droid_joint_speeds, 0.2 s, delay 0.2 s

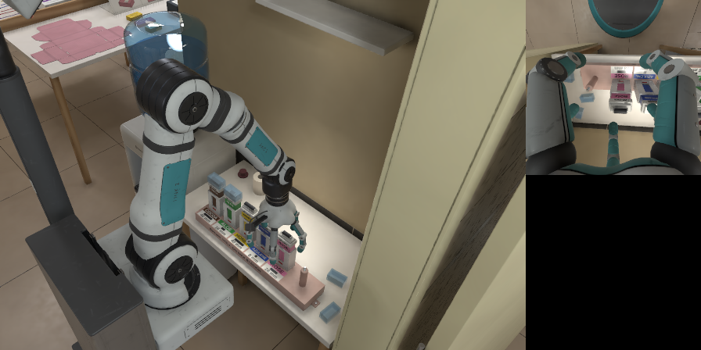R joints -1 6 140 -7 35 -32, 392 -12 215, -2 -7 -100, 78 62 -6, 125, tips 0 -72 147, 67 -22 147, 41 56 147, -41 56 147, -67 -22 147. Torso joints 785. Base. Camera -191 -551 1185, 51 53 -68, 74 -68 3

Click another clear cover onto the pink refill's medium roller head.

[0.28, 0.61, -0.77, -0.12, 0.17, -0.82, 0.40, 0.000, 0.028, 0.000, -0.033, 0.007, 0.000, -0.021, -0.027, 0.000, 0.020, -0.031, 0.000, 0.033, 0.011, 0.000, 0.000, 0.000, 0.000, 0.00]
